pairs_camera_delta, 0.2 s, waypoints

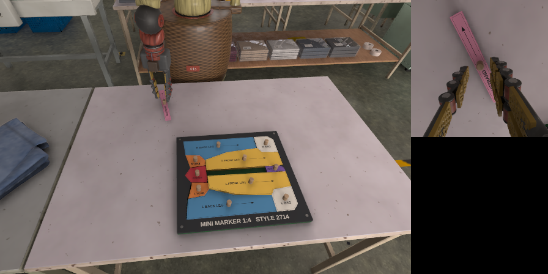R -170 -171 862, -1 65 76, 99 10 -8, 34. Base. Camera 1401, 1 -65 -76

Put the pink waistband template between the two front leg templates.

position x=+1 y=+16 z=+16 rotation rx=-0.2 ry=+0.5 rz=+0.5 grip=-34 | base forward=+1 left=-1 turn_left=+0.0
